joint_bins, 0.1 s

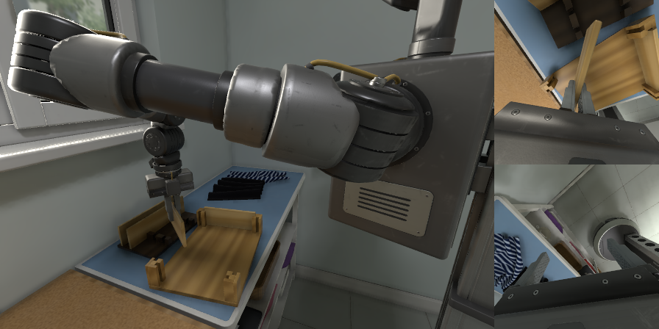R joints 135 64 -132 124 -79 15 55, 399 -437 211, 0 0 -100, -100 0 0, 110. L joints 109 42 -116 110 -73 9 -38, 498 309 148, 0 0 -100, -25 -97 0, 8. Torso joints 706. Base. Camera -36 549 456, 68 -67 -29, -70 -71 -2

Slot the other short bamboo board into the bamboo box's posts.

128 128 128 128 128 128 128 255 133 132 122 139 132 126 147 0 128 128 128 128
